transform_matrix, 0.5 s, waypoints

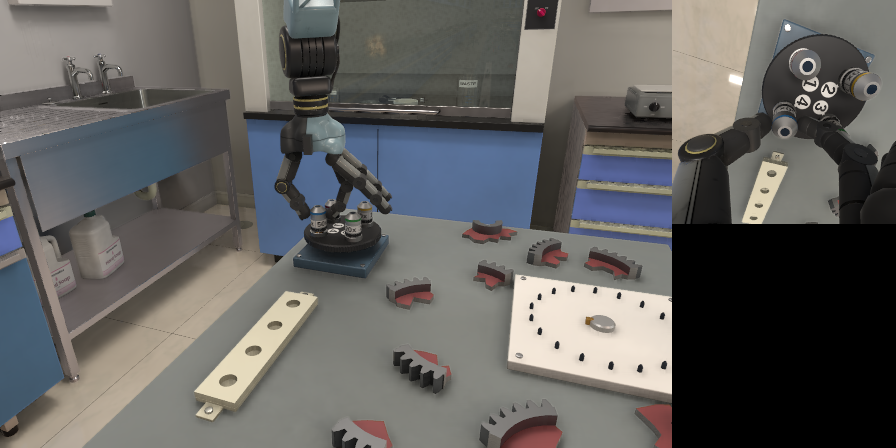R 697 -243 108, -1 -2 -100, -99 -13 1, 28, tips 0 -26 175, 30 126 156, 0 25 178, -30 126 155. Camera 463 552 428, 22 -89 -39, -97 -23 -3
matrix: 0.129 -0.992 -0.009 0.697 -0.992 -0.128 -0.017 -0.243 0.015 0.011 -1.000 0.108; gripper: 0.028; thumb: 0.000 -0.026 0.175; index: 0.030 0.126 0.156; middle: 0.000 0.025 0.178; ring: -0.030 0.126 0.155

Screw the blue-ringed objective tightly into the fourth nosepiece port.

matrix: 0.900 -0.436 -0.005 0.696 -0.436 -0.900 -0.010 -0.243 0.000 0.011 -1.000 0.111; gripper: 0.034; thumb: 0.000 -0.030 0.176; index: 0.030 0.125 0.156; middle: 0.000 0.028 0.178; ring: -0.030 0.126 0.156
